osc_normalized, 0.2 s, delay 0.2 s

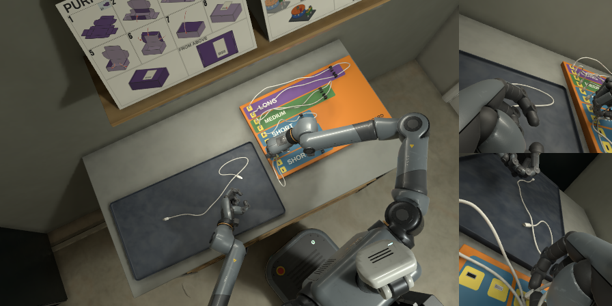R 553 -140 41, 6 7 -100, 42 90 9, 0, tips 16 34 107, 24 50 109, 6 45 63, -14 42 56. L 485 79 84, -12 -84 -53, -98 2 19, 10, tips 17 -28 107, 26 -64 109, 6 -44 75, -13 -40 67. Base. Camera 286 218 1508, 25 -14 -96, -63 -77 -5

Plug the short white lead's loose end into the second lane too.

[0.007, 0.003, 0.000, 0.000, 0.000, 0.000, 1.00, 0.000, 0.000, 0.000, 0.000, 0.000, 0.000, 0.000, 0.000, 0.000, 0.000, 0.000, 0.000, 0.000, 0.000, 0.000, 0.000, 0.000, 0.000, 0.79, 0.000, 0.000, 0.000, 0.000, 0.000, 0.000, 0.000, 0.000, 0.000, 0.000, 0.000, 0.000, 0.000, 0.000, 0.000]
